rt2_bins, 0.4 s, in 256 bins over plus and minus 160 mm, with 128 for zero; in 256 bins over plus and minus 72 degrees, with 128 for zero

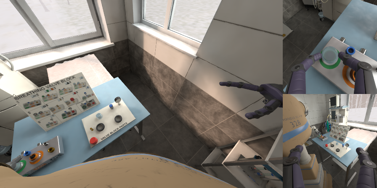R 300 -304 470, -1 98 -19, 99 -2 -12, 126, tips 0 -74 146, 0 74 147. L 45 696 92, 17 63 -76, 96 -27 -1, 38, tips 0 28 146, 0 -27 146. Base. Camera 87 4 729, 62 4 -78, 7 -100 0

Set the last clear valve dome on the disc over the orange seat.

0 128 128 128 128 128 128 0 128 128 128 128 128 128 142 116 155 128 128 124 151 128 131 128 128 124 128 128 128 128
